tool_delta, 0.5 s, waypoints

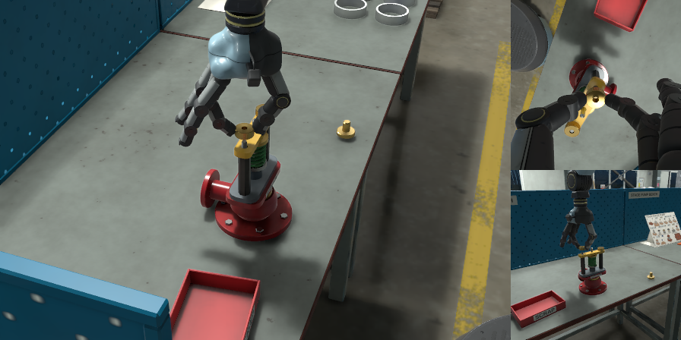R -11 636 958, -1 100 0, -99 -1 -10, 26, tips 0 -26 176, 30 98 176, 0 23 178, -30 102 174. Camera 881, 1 61 79, 100 -1 0

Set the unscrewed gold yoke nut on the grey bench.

R394501492500500519485t500509497i500498499m500485495r500506496
